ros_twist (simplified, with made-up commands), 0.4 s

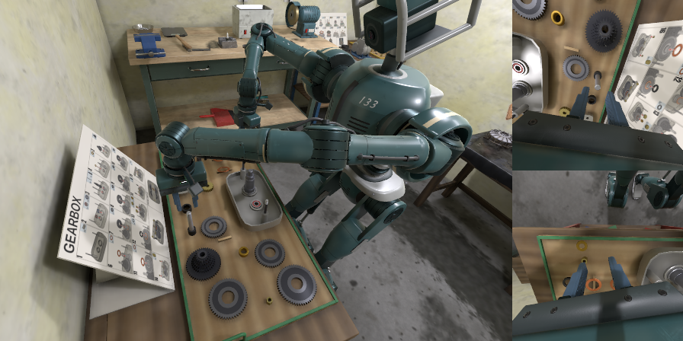R 335 -248 98, 1 0 -100, -25 97 0, 39. L 606 49 146, 0 0 -100, 100 0 0, 31. Base. Camera 622 505 676, -31 -67 -68, -93 36 7

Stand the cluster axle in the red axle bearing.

right_twist: {linear: {x: -0.023, y: -0.081, z: -0.073}, angular: {x: 0.01, y: 0.00, z: -0.52}}
right_gripper: {position: 0.039}
left_twist: {linear: {x: 0.000, y: 0.000, z: 0.000}, angular: {x: 0.00, y: 0.00, z: 0.00}}
left_gripper: {position: 0.031}
cmd_vel: {linear: {x: 0.000, y: 0.000}, angular: {z: 0.000}}
